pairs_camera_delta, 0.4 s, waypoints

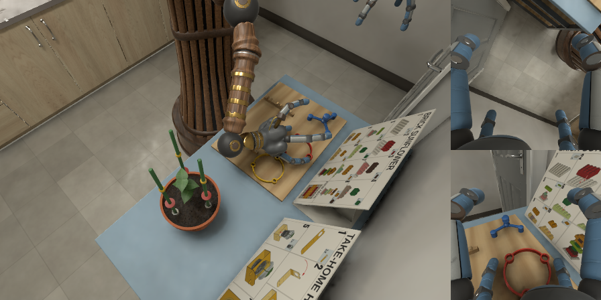R 277 -63 886, 93 -17 33, 9 97 24, 184, tips 0 -102 179, 102 0 179, 0 102 179, -102 0 179. L 580 -523 959, 0 51 86, -83 48 -28, 195, tips 0 110 179, 110 0 179, 0 -110 179, -110 0 179. Base. Camera 859, 0 -51 -86

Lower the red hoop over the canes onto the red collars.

R: position x=+1 y=+19 z=+27 rotation rx=-0.5 ry=+0.6 rz=+0.2 grip=-1 thumb thumb_x=+0 thumb_y=+0 thumb_z=+0 index index_x=-1 index_y=+0 index_z=+0 middle middle_x=+0 middle_y=-1 middle_z=+0 ring ring_x=+1 ring_y=+0 ring_z=+0 | L: position x=+0 y=+0 z=+0 | base forward=+0 left=+0 turn_left=+0.0
